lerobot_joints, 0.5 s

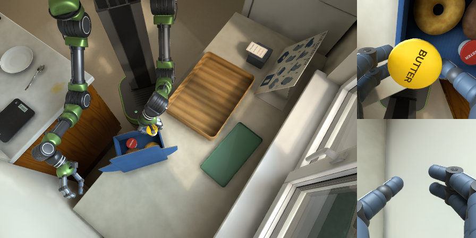R joints 25 43 75 39 -93 -4, 824 -413 1011, 96 14 -24, 28 -50 82, 30, tips 0 -24 146, 12 22 147, -12 22 146. L joints -18 37 99 36 -108 130, 612 -12 957, 12 1 -99, 7 -100 -1, 49, tips 0 33 145, 12 -34 146, -12 -33 146. Torso joints 498. Base. Camera 1046 45 2120, -36 8 -93, 28 96 -3
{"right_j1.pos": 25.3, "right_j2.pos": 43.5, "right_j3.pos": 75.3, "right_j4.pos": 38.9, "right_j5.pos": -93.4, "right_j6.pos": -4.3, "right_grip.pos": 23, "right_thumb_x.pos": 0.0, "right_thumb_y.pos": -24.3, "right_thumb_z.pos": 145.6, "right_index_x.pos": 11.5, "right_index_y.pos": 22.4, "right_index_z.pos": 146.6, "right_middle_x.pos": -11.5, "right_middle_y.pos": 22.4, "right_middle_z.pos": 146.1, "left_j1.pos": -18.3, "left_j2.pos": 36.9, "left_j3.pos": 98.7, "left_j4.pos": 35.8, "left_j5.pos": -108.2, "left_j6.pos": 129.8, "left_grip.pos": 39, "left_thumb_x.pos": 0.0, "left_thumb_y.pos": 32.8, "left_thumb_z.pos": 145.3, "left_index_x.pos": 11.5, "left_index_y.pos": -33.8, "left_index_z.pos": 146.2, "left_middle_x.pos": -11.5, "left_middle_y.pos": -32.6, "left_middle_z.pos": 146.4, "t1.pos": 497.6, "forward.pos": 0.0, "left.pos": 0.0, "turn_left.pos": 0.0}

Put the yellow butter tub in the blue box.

{"right_j1.pos": 25.3, "right_j2.pos": 43.5, "right_j3.pos": 75.3, "right_j4.pos": 38.9, "right_j5.pos": -93.4, "right_j6.pos": -4.3, "right_grip.pos": 23, "right_thumb_x.pos": 0.0, "right_thumb_y.pos": -24.4, "right_thumb_z.pos": 145.6, "right_index_x.pos": 11.5, "right_index_y.pos": 22.5, "right_index_z.pos": 146.5, "right_middle_x.pos": -11.5, "right_middle_y.pos": 22.3, "right_middle_z.pos": 146.2, "left_j1.pos": -23.0, "left_j2.pos": 30.3, "left_j3.pos": 91.4, "left_j4.pos": 34.3, "left_j5.pos": -96.7, "left_j6.pos": 121.7, "left_grip.pos": 27, "left_thumb_x.pos": 0.0, "left_thumb_y.pos": 26.8, "left_thumb_z.pos": 144.5, "left_index_x.pos": 11.5, "left_index_y.pos": -28.1, "left_index_z.pos": 145.3, "left_middle_x.pos": -11.5, "left_middle_y.pos": -27.3, "left_middle_z.pos": 145.5, "t1.pos": 497.6, "forward.pos": 0.0, "left.pos": 0.1, "turn_left.pos": 0.0}
